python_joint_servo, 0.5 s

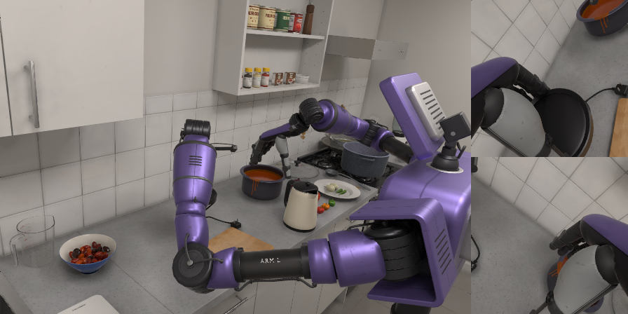R joints 97 30 -73 109 62 -98 73, 755 -121 268, 0 0 -100, 100 0 0, 168, tips 26 -18 216, 37 182 218, 7 183 219, -22 184 213, -49 181 180. L joints 68 33 -35 96 65 -92 4, 838 257 225, 1 -2 -100, -77 63 -2, 168, tips 26 19 216, 36 -176 220, 7 -183 219, -22 -178 213, -49 -177 182. Torso joints 467. Camera -146 1219 875, 60 -72 -34, -74 -66 10
right.servo_j([1.686, 0.529, -1.276, 1.905, 1.087, -1.707, 1.269])
right.gripper.move(0.168)
right.move_thumb(0.026, -0.018, 0.216)
right.move_index(0.037, 0.182, 0.218)
right.move_middle(0.007, 0.183, 0.219)
right.move_ring(-0.022, 0.184, 0.213)
right.move_little(-0.049, 0.181, 0.180)
left.servo_j([1.184, 0.575, -0.611, 1.679, 1.130, -1.601, 0.074])
left.gripper.move(0.168)
left.move_thumb(0.026, 0.019, 0.216)
left.move_index(0.036, -0.176, 0.220)
left.move_middle(0.007, -0.183, 0.219)
left.move_ring(-0.022, -0.178, 0.213)
left.move_little(-0.049, -0.177, 0.182)
torso.move(0.467)

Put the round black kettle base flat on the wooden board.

left.servo_j([1.327, 0.469, -0.639, 1.598, 1.118, -1.674, 0.124])
left.gripper.move(0.157)
left.move_thumb(0.026, -0.002, 0.221)
left.move_index(0.038, -0.169, 0.223)
left.move_middle(0.005, -0.172, 0.220)
left.move_little(-0.049, -0.178, 0.182)
